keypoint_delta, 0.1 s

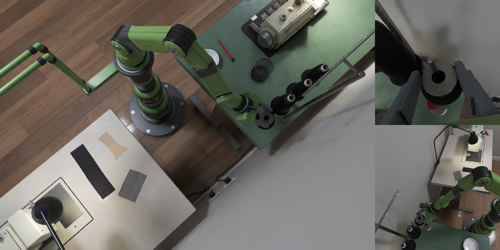R 313 997 204, 80 56 -23, -27 0 -96, 55. Camera 1201, 0 98 17, 100 0 0

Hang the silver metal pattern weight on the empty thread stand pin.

R500500500504500515495500485
